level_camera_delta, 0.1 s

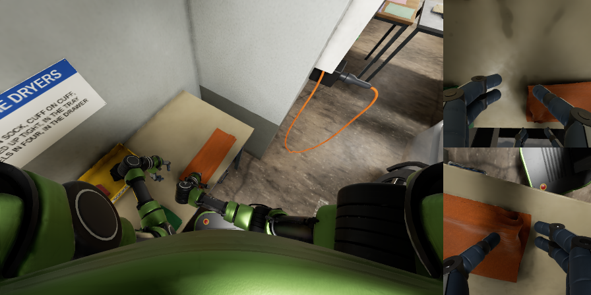R -135 910 220, 2 100 6, -27 6 -96, 46, tips 0 -32 145, 12 31 146, -12 31 146. L -319 867 278, 13 99 -8, 62 -2 79, 42, tips 0 30 146, 12 -29 146, -12 -29 146. Base. Head 0 63. Camera 1784, 0 89 45, 100 0 0

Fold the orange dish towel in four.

R499508499500500500501t500500500i500500500m500500500 L500500500500500500501t500500499i500500500m500500500 B500500500 E500500
